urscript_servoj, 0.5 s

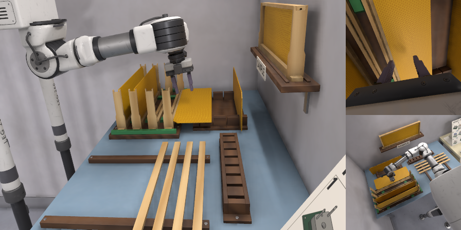R joints 6 98 -95 109 87 -85 13, 596 354 109, 16 0 -99, 99 -1 16, 52. Torso joints 646. Base. Camera 714 -818 458, -14 92 -36, 99 12 -7
servoj([0.1052, 1.7072, -1.6611, 1.8951, 1.5142, -1.4807, 0.2290])
rq_move(135)
set_torso([0.646])
set_base([0.000, 0.000, 0.0000])

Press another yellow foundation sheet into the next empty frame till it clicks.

servoj([0.0869, 1.6722, -1.7369, 1.9469, 1.4053, -1.4440, 0.3152])
set_base([0.000, 0.000, 0.0001])
